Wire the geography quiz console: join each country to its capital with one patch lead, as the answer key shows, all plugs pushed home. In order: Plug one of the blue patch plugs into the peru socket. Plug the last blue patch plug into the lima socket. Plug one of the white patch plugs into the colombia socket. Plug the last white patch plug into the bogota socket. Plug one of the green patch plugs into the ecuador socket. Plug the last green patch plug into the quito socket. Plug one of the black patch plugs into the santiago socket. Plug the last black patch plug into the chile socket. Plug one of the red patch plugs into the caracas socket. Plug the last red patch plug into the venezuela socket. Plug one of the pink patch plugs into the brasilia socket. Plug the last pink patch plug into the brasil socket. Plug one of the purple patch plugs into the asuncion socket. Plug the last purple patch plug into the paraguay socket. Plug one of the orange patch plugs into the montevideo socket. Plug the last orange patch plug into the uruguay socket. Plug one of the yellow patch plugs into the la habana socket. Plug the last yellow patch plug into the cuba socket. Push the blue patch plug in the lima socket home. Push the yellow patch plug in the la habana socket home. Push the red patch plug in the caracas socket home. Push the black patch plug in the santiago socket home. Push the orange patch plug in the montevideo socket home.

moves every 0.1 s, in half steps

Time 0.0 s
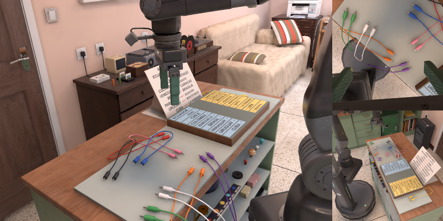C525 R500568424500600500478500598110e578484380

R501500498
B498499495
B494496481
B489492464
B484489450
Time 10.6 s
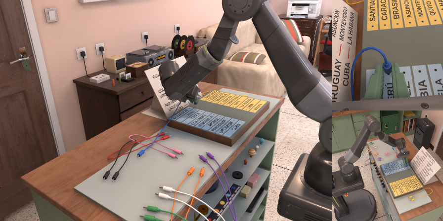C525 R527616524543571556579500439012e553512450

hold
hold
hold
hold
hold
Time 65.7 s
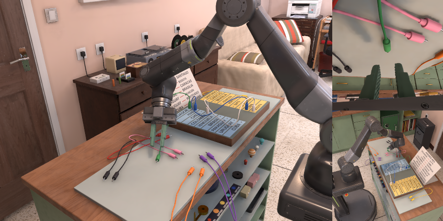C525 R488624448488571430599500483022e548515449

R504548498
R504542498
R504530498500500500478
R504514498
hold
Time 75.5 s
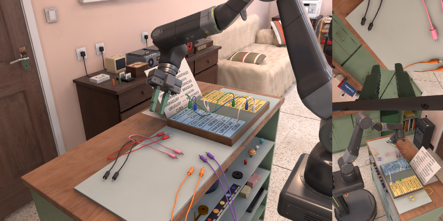C525 R486595452473573438583551524022e567500443

R406504413482534468500
R409514415482534468500
R415534421482534465500
R427556436483532463500
R445576452485528464500
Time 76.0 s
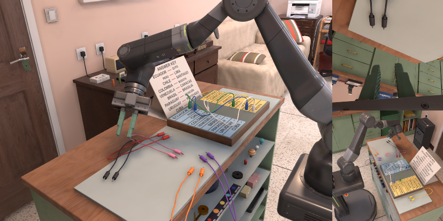C525 R463605431478572434598519489022e550510436

R464580468489522469500
R477572481492518476500
R484554488493514484500
R491534492496508491500
R498518496499504494500
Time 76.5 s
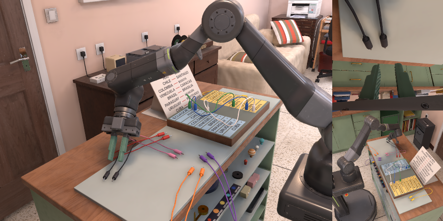C525 R457621426483571431597500476022e537522436

hold
hold
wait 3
R503498502
R505498503
hold
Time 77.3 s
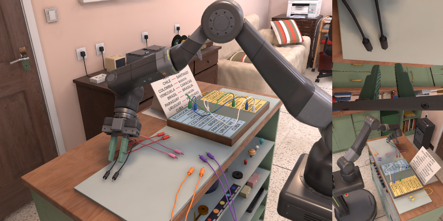C525 R457621426483571431597500475022e537522437

R502498501
hold
hold
R503508499
R501522498
R499538497500498500500
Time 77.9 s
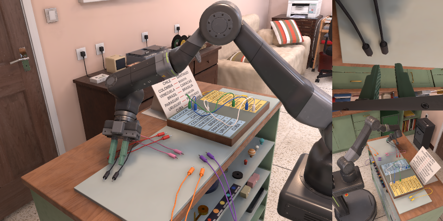C525 R457625426483571431597500476022e536524437

R497546498
R497542498500498500500
R499530497500498500478
R501516498
hold
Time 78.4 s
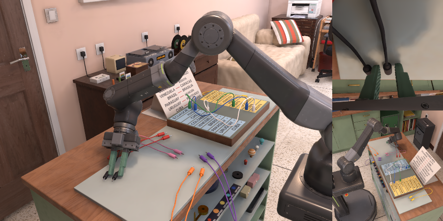C525 R456634426484571431597499477022e531530438

hold
hold
hold
hold
R502490501
R503480502501500503500
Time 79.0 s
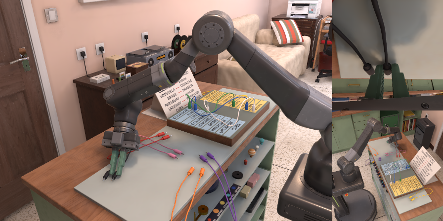C525 R456632426484571431597500477011e531530438

R505464503502492508500
R507450504504482517500
R508442505507466530500
R511440509510454544500
R514442511511448550500
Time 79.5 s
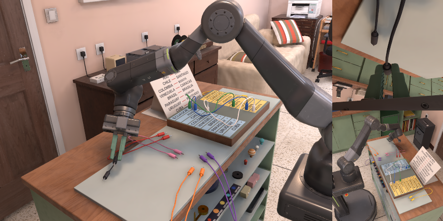C525 R458618428484571432596528507011e537522437

R514442511510446551500
R514442516510446551500
R516442524511448550500
R519440533513448551500
R521440542514448553500
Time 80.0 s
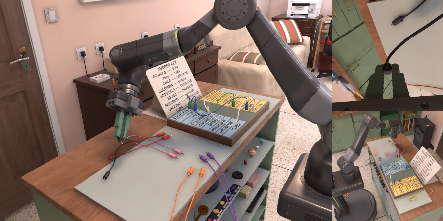C525 R462602434484572432556563554011e544515438

R521440549514448553500
R523438554515450552500
R523438554518450551500
R523438554518450551500
R523438554518448551500
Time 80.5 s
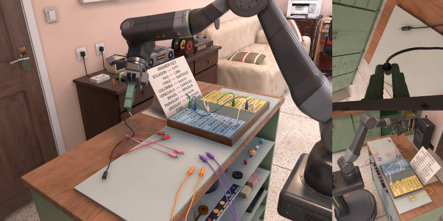C525 R468585449480573435489564576011e554508442

R522440556519448552500
R520438555520450550500
R520438555521450549500
R518440554523448550500
R520440555523448550500
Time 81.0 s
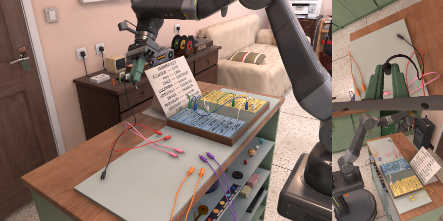C525 R473569465475576439429528564011e561504445

R531438564525452546500
R544440577526458545500
R559450586521474534500
R574464593513492520500
R581474597510502511500
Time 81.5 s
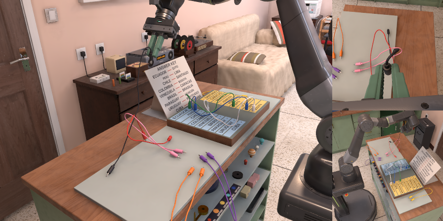C525 R488555489466578447412492546011e571500450

R583480597509508508500
R584484595507510507500
R585490593507510507500
R583510594505510503500
R577534593498510499500
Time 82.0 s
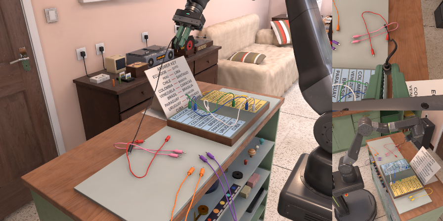C525 R512555516457578455417485553011e582499459

R567560585493508496500
R559580575490506494500
R554588572487504494500
R554592569487504494500
R552592568489504495500
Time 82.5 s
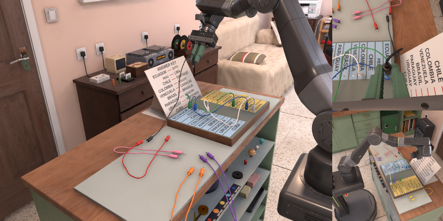C525 R526576535458575449419494558011e583511479

R552592568489504498500
R549594566491504499500
R546596559493502500500
R533594542496502500500
R522590525497502501500
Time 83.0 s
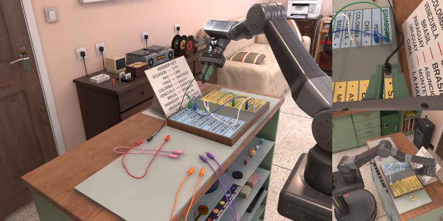C525 R539605553457571444421500561011e584531498

R511576509
R503560502
R499538497
R499524497
hold
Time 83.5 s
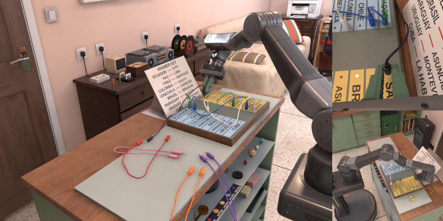C525 R540618554457570444421500561011e584538503

R500500496
hold
hold
R501498498
hold
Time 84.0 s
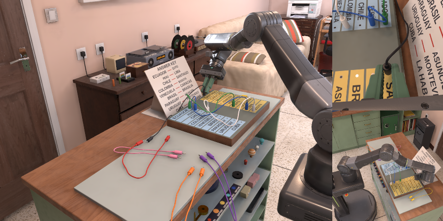C525 R540618554457571444421500561011e583538503

R499498497
R499498494
hold
hold
hold
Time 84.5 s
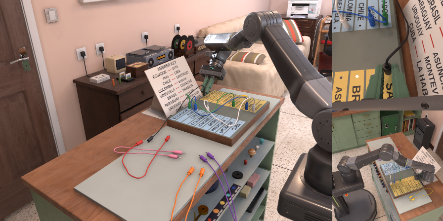C525 R540618554457571444421500561011e583538503

hold
R499500497
R499504497499498502500
R499508497
R501508498
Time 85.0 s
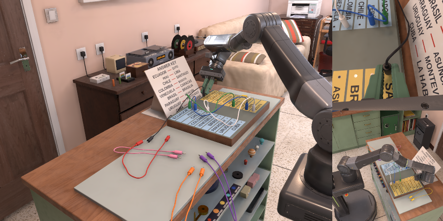C525 R540620554457570443420500560011e583539503

R502510497
R500514496
R500516496
R500518496
R500516496
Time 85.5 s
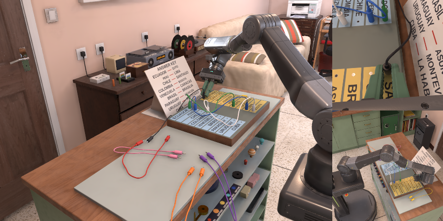C525 R540622554456569443420499560011e583540504

R500516496
hold
hold
R500504496
R502500497
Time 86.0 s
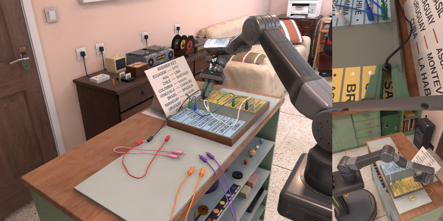C525 R540623554456570443420500560011e583541504

hold
hold
R502500497501500498510
R502500497501500498508
hold
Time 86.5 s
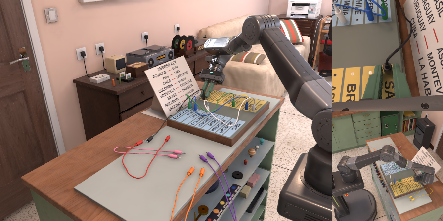C525 R540624554457570443420500560022e583541504

R501498498500500500500
R503492502
R509486508
R515466517499506497500
R521440523500516493500
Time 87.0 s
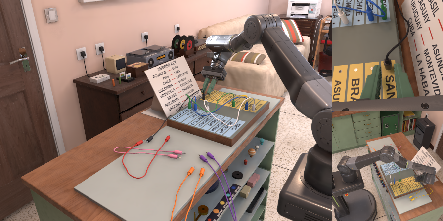C525 R542618557456570444423502563019e584540505

R517410518499532487500
R508386505496552481503
R493390484487562475500
R477416462476564474500
R458452443466560472500
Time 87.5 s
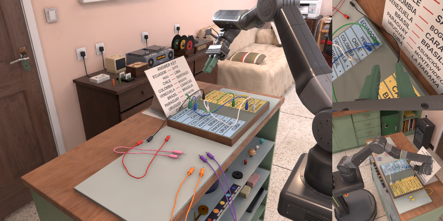C525 R540593554447575460467525591022e590520491

R447482427458556469500
R441500416455552467500
R440502415453552466500
R438502414454552464500
R437504411455552462500
